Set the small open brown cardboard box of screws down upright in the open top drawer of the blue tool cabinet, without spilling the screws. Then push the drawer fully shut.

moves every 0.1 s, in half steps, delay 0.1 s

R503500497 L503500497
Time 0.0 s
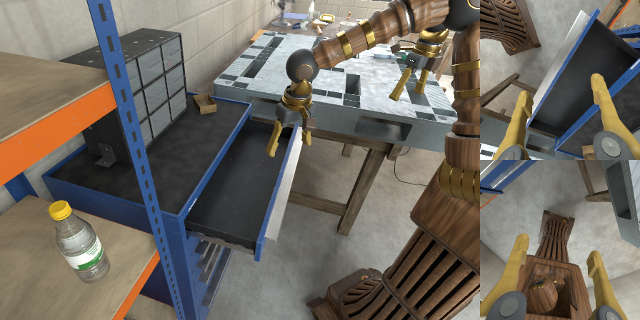C539 R633590447500600500589500545100e708536458 L535606395501600500411501455100e604516381

E492500
E472499
E442497
E410496
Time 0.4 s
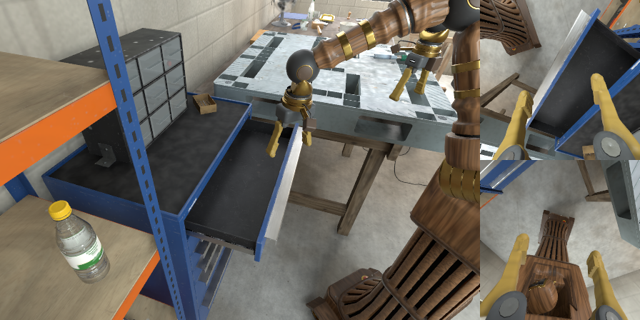C539 R633590446500600500589500545100e708536458 L535607395501600500411501455100e604516381

E381494
E360494
E349493
E348493
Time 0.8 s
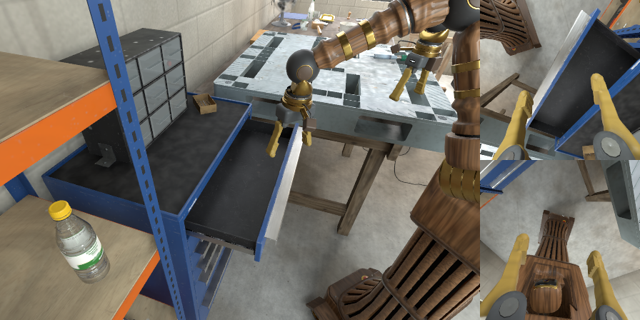C539 R633590446500600500589500545100e708536458 L535607395501600500411501455100e604516381

E356493
E374494
E401496
E434497
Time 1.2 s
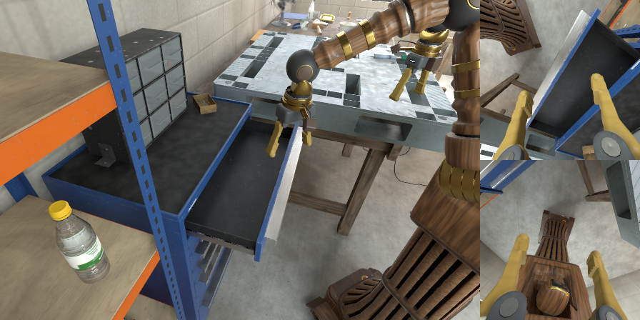C539 R633590446500600500589500545100e708536458 L535607395501600500411501455100e604516381

hold
hold
hold
hold
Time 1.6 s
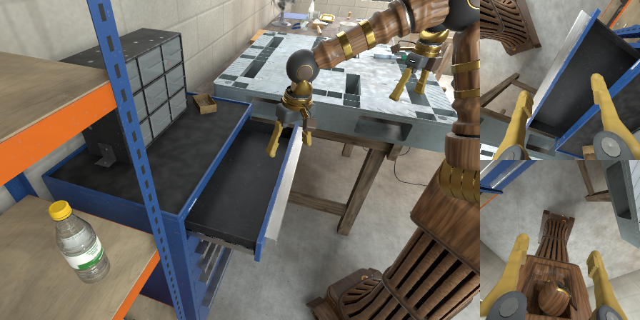C539 R633590446500600500589500545100e708536458 L535607395501600500411501455100e604516381

hold
hold
hold
E507499
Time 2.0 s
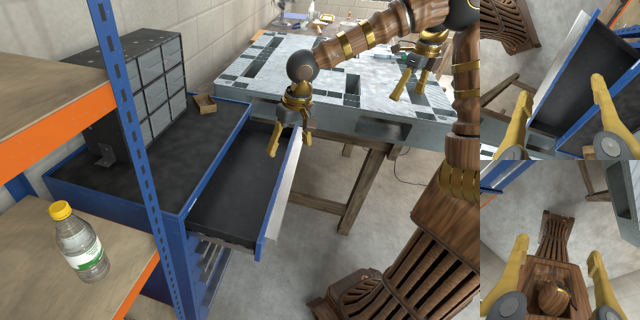C539 R633590446500600500589500545100e708536458 L535607395501600500411501455100e604516381

E526495
E555489
E586481
E615475
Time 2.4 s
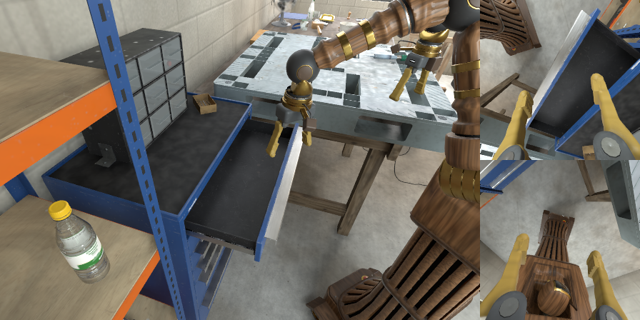C539 R633590446500600500589500545100e708536458 L535607395501600500411501455100e604516381

E637470
E651468
E655467
E648468
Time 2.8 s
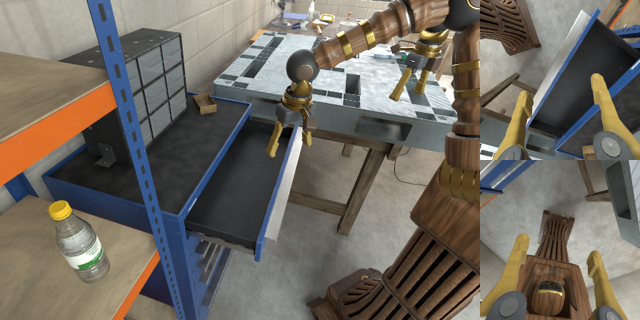C539 R633590446500600500589500545100e708536458 L535607395500600500411501455100e604516381

E632472
E607477
E576484
hold
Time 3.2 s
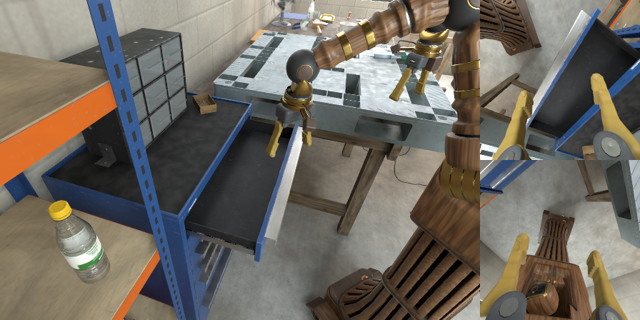C539 R633590446500600500589500545100e708536458 L535607395501600500411501455100e604516381

hold
hold
hold
hold
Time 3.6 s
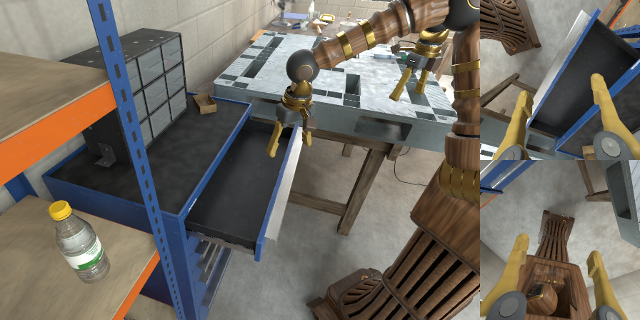C539 R633590446500600500589500545100e708536458 L535607395501600500411501455100e604516381

hold
hold
L496498489499504503500
L489496478496510508500
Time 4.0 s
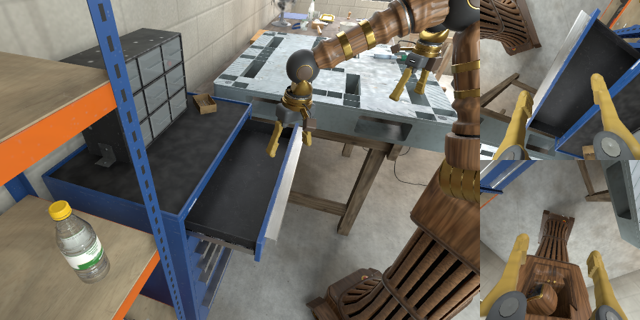C539 R633590446500600500589500545100e708536458 L535607395500600500410501455100e604516381

L476494459490522516500
L462490439486532521500
L445488415476546529500
L431486394467556534492
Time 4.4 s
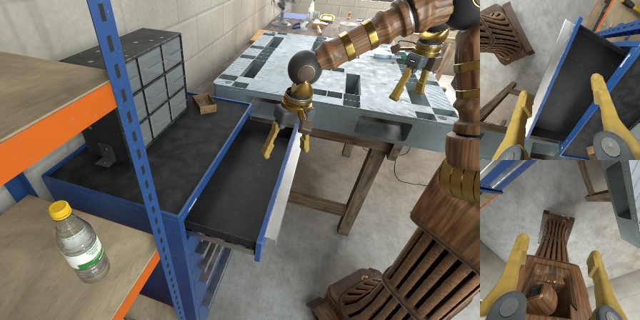C539 R633590447500600500589500545100e708536458 L531606388491600495406490468100e604515379

L421484378459564536500
L417480371451568539489e480512515
L415478365444568537500e476518524
L413478366439566534493
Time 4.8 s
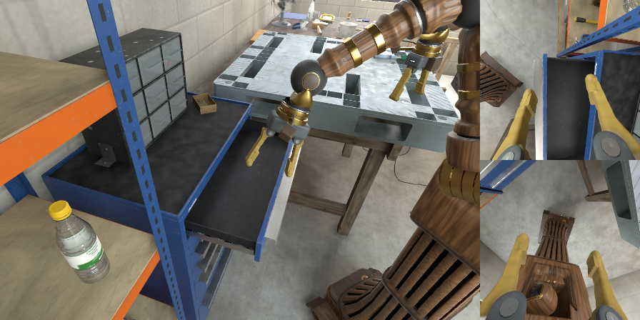C539 R633590446500600500589500545100e708536458 L518604369467592480406468508085e603514375

L413478366434562531500
L413478366429558529492
L413476366424556526500
L412476370424552524493
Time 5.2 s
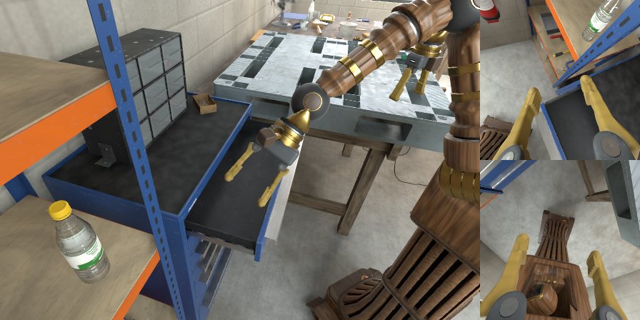C539 R633590446500600500589500545100e708536458 L503601347443574465422464552069e598516376

L407476379425550522500
L400478391430548518500
L397482413442546514500e395596533
L393484435455544510500e406578501
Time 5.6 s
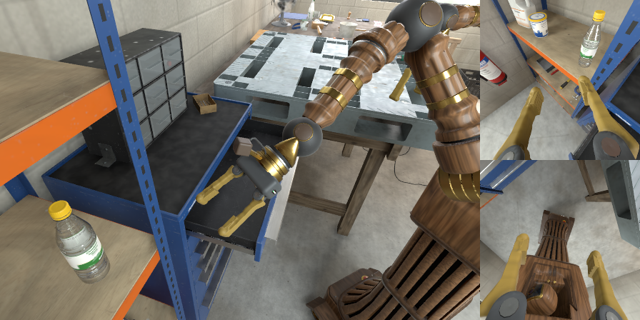C539 R633590447500600500589500545100e708536458 L487597328424551459445485582062e584527384

L392488459471544507500
L390490476481544506500
L389494494491544505500
L388494504495544506500
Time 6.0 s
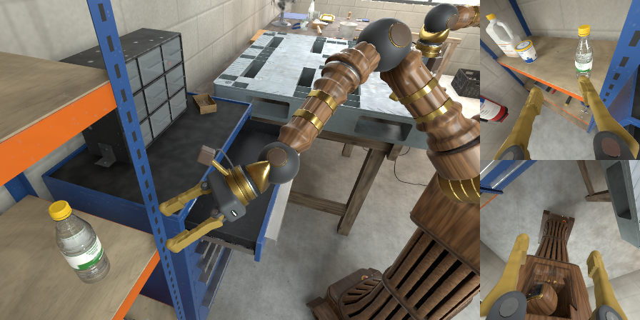C539 R633590446500600500589500545100e708536458 L469596322414542472468499595062e570534377

L388494511499546509500
L389494512499546511500
L392494511500544513500e444550409
L402494510500538513500
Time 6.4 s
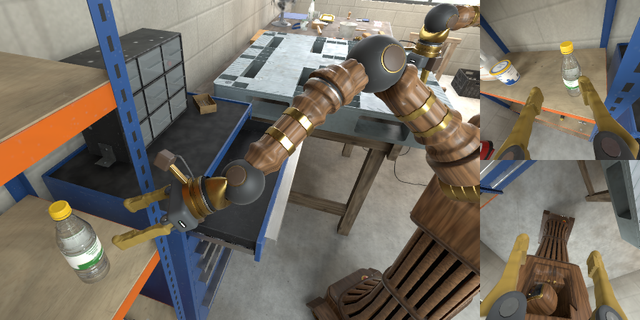C539 R633590446500600500589500545100e708536458 L450596324408539494493500600062e560538360

L425494507500530513500
L449494504499520511500
L472494503500512506500
hold
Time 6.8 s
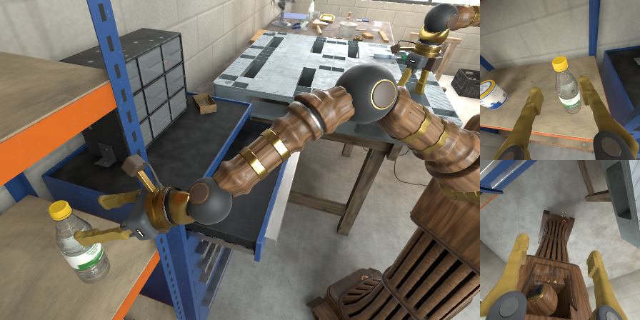C539 R632590446500600500589500545100e708536458 L437596326406534509510500600062e553545346

R503498497
hold
hold
hold
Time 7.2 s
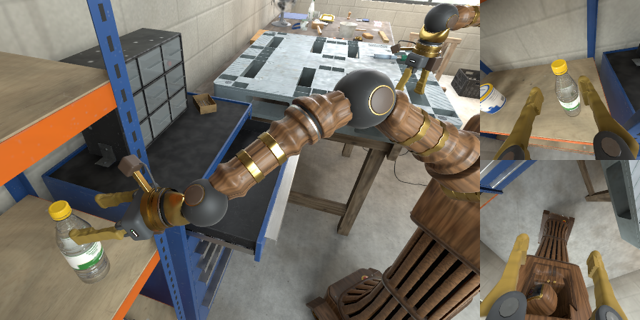C539 R633590446500600500589500545100e708536458 L436595326406533511511500599062e552546345

hold
hold
L505496494
hold
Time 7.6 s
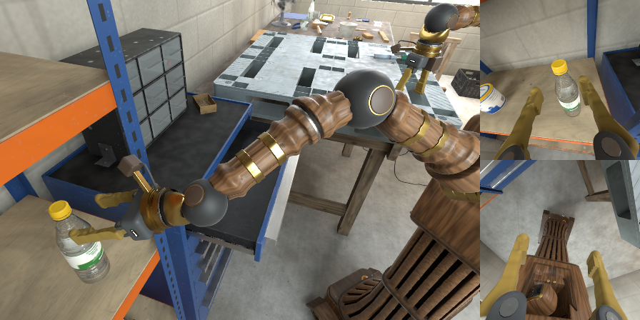C539 R633590446500600500589500545100e708536458 L436595326406533511511500599062e552547345

L505496494
hold
hold
L494498500
L484498501
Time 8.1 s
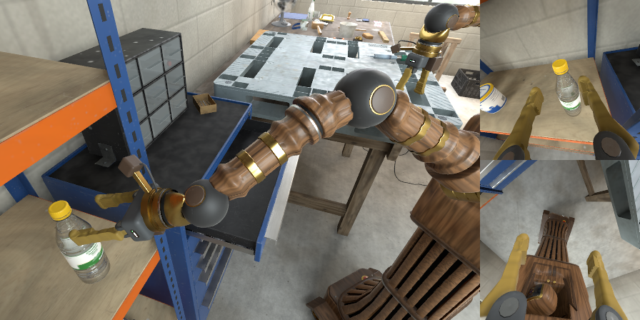C539 R633590447500600500589500545100e708536458 L437595326406533511511500599062e553546345

L470498505
L463498508
L459498509
L458496507
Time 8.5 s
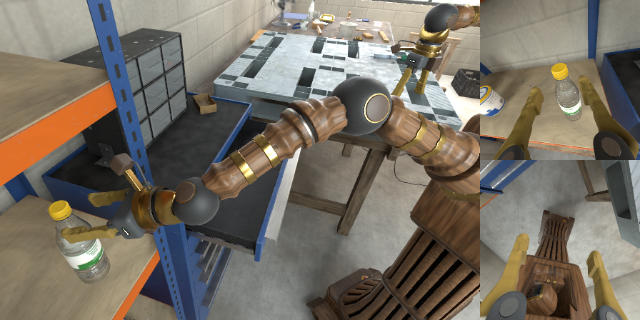C539 R633590446500600500589500545100e708536458 L432595327406533511511500599062e551550343

L460496506
L462496506
L468496506
L475496506
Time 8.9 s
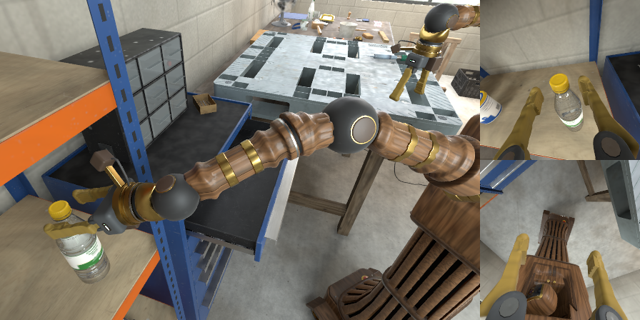C539 R633590446500600500589500545100e708536458 L424595329406533511511500599062e547558341

hold
hold
L506496498
L508496498500500500460
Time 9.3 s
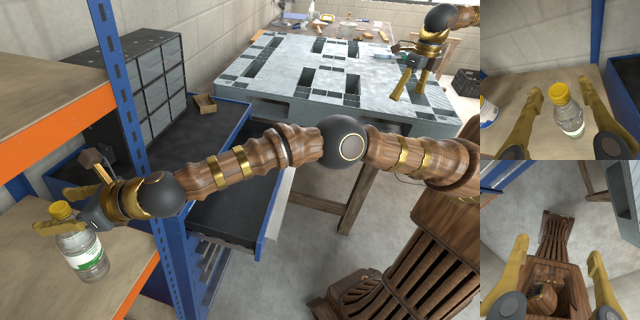C539 R633590447500600500589500545100e708536458 L420595330406533511511500599062e545564340

L508498498500500500460
L510500497500500500460
L510498497500500500460
L510498499500500500472
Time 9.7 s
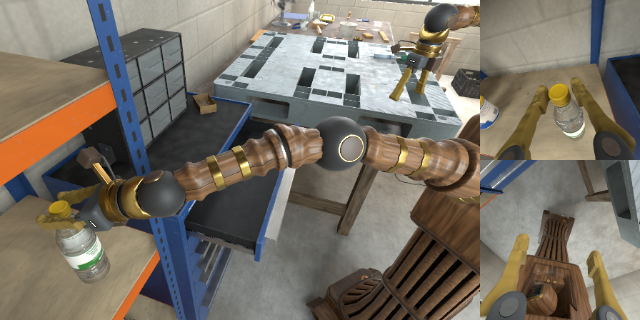C539 R633590447500600500589500545100e708536458 L420595330406533511511500599028e545565339

hold
L510496499
L510490497
L510486497
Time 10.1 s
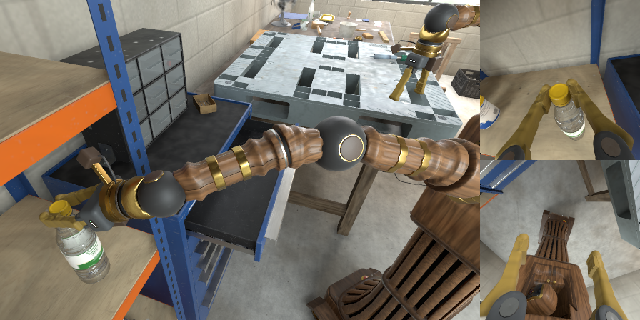C539 R633590446500600500589500545100e708536458 L420595330406533510511500599025e545565340

L510484499
hold
hold
hold
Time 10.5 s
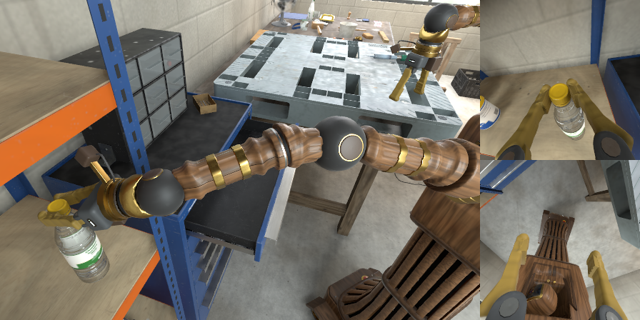C539 R633590446500600500589500545100e708536458 L420594329406533511511500599025e545564340

L512492498
L512492498
hold
hold
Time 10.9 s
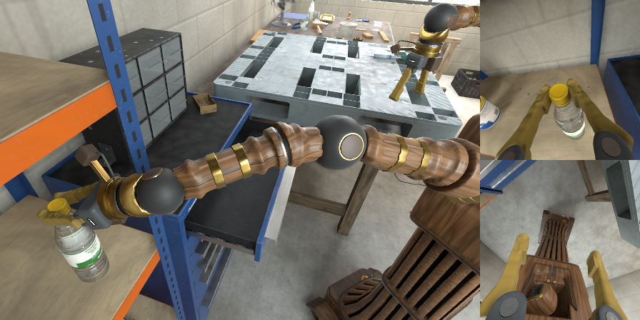C539 R632590446500600500589500545100e708536458 L420594329406533511511500599025e545564340

hold
L518494496
L527492493
L547490489e519444513
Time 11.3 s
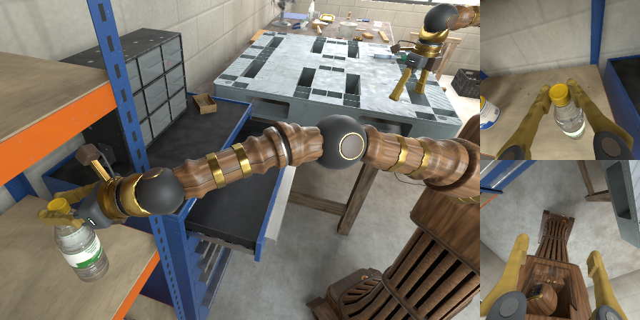C539 R632590446500600500589500545100e708536458 L420594329406533511511500599025e545564340

L562488484e526428510
L580488481e535418516
L590486480500500500500
L594486478
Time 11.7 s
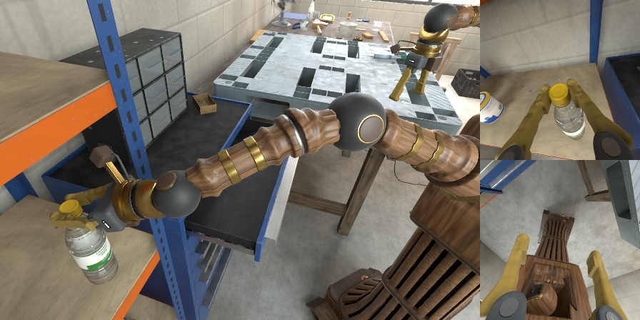C539 R633590446501600500589500545100e708536458 L428592327406533511511500599025e550552339

L595486476
L595486474
L595486474
L593484475e531460551
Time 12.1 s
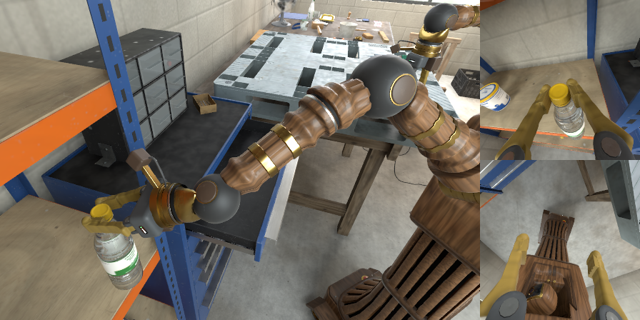C539 R633590447501600500589500545100e708536458 L443591324406532510511500599025e558539343

L593484477e528466556
L592484485500502500500e530468555
L592484498501504502500e535466552
L590484524501506502500e540466554
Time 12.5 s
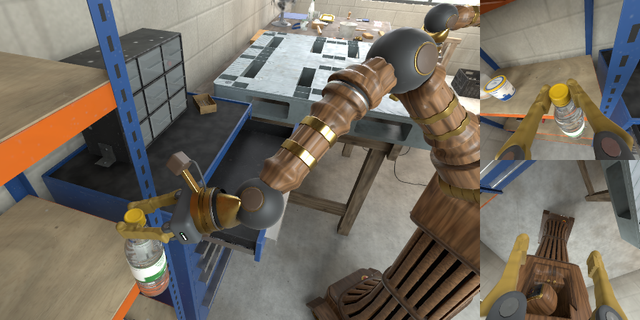C539 R633590446500600500589500545100e708536458 L458589321406532511511500599025e564531348

L585484550501510502500e543468564
L576486581501512504500e545472576
L567486605501516504500e546478584
L559488618502516506500e547486588
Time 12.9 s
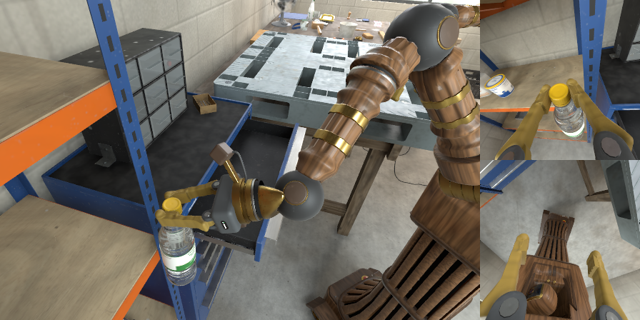C539 R633590446500600500589500545100e708536458 L472587327406531514515500599025e572525354

L554488623502518506500e548490590
L553488626502518506500e550496591
L553486626501518504500e552498590
L553488626501518504500e554502590
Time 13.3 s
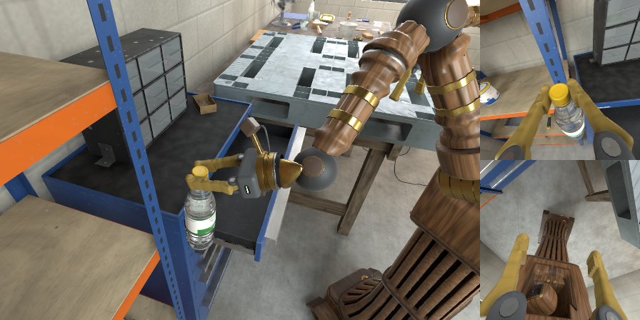C539 R633590447500600500589500545100e708536458 L481585348407528523524500597025e580521365

L553488626502518506500e556506589
L550488625502518506500e555512587
L548488625502516506500e555518587
L543488627502518508500e552524584
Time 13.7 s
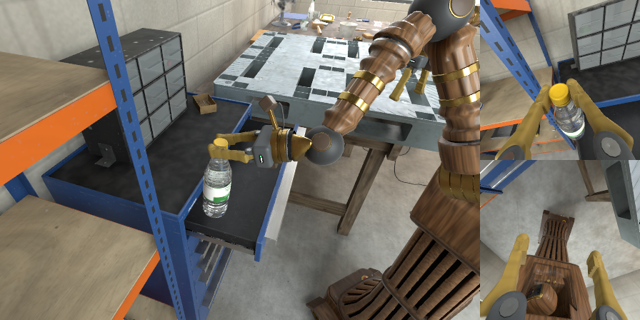C539 R633590447500600500589500545100e708536458 L489584369409525532533500594025e590520376

L537488629503518510500e546530584
L529490629506518511500e538538580
L520490628506518511500e531542578
L512492629506516513500e522548575
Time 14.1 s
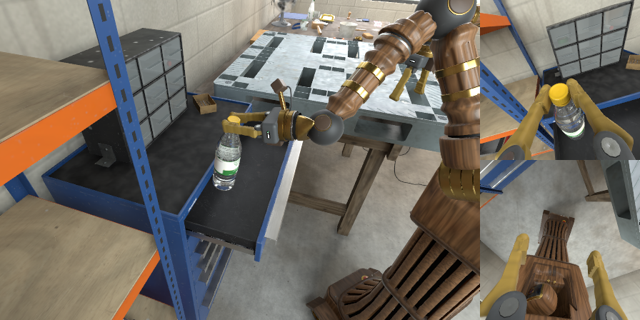C539 R633590447500600500589500545100e708536458 L495582391411520541542500591025e599522387

L505490627506516513500
L498492626509516514500
L491492624509518514500
L485492624509518516500
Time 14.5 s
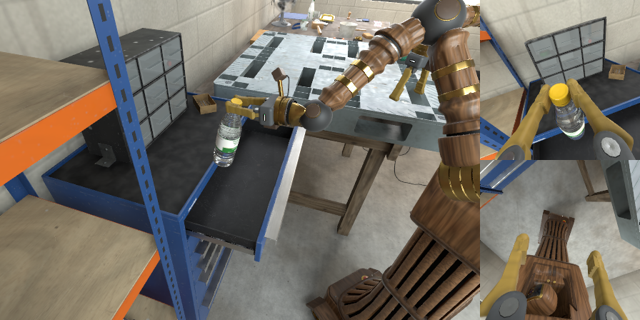C539 R633590447500600500589500545100e708536458 L496582413414513550550500587025e603527397

L481492624509516516500e475568554
L478492622511516515500e470572550
L478492622511516515500e465576547
L478492621512516517500e460580544
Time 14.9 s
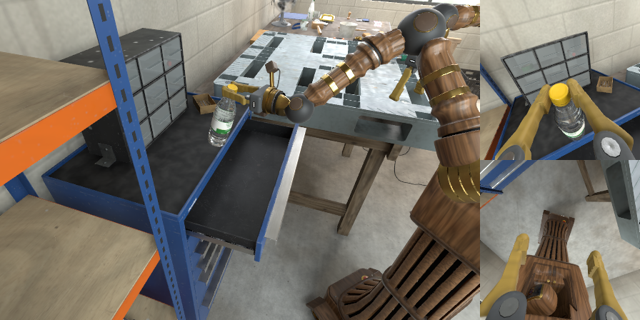C539 R633590447500600500589500545100e708536458 L493581435419503558558500581025e601535404

L478492621514516517500e456582539
L478492621514516517500e450586535
L478492621513516515500e445592530
L477490619513514515500e437598526
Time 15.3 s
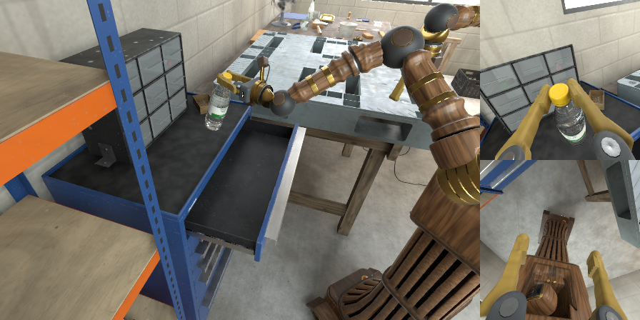C539 R633590447500600500589500545100e708536458 L489581456425492565565500576025e597545410

L477490619513514515500
L480490614513514515500
L482490609513514515500
L486490593512514513500
